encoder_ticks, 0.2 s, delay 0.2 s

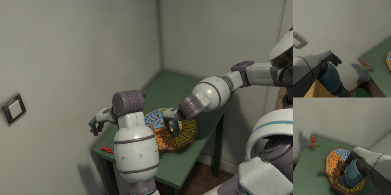R joints 68 39 -71 128 23 -111 99, 563 -95 126, 0 1 -100, 87 -49 -1, 5, tips 21 39 153, 24 74 155, 9 55 79. L joints 58 27 -19 122 28 -112 32, 673 188 315, 0 0 -100, -100 0 0, 119, tips 21 14 152, 30 -130 154, 6 -130 154. Torso joints 512. Base. Camera 45 871 1205, 43 -66 -62, -86 -50 -8
2818,2489,1246,3509,2311,783,3175,5,21,39,153,24,74,155,9,55,79,2705,2353,1829,3433,2369,775,2409,119,21,14,152,30,-130,154,6,-130,154,512,0,0,2048

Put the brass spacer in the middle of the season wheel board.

2818,2541,1302,3432,2339,800,3200,0,23,54,149,26,60,151,9,55,78,2705,2353,1829,3433,2369,775,2409,119,21,14,152,30,-130,154,6,-130,154,511,0,0,2048
